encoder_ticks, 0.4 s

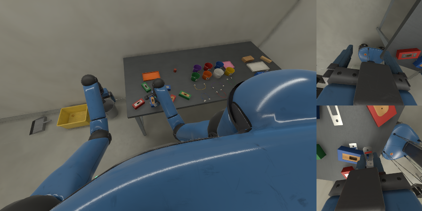R joints -2 10 102 2 -112 78, 490 -193 59, 0 3 -100, -96 -26 -1, 25. L joints -6 32 82 0 -114 6, 605 160 124, 0 0 -100, 0 -100 0, 94. Torso joints 730. Camera 91 -26 788, 45 -19 -87, -40 -92 0
2023,2166,3211,2069,769,2931,25,1979,2408,2981,2048,755,2117,94,730

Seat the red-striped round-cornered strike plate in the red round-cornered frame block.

2156,2173,3202,2054,771,2603,23,1979,2408,2981,2048,755,2117,94,730
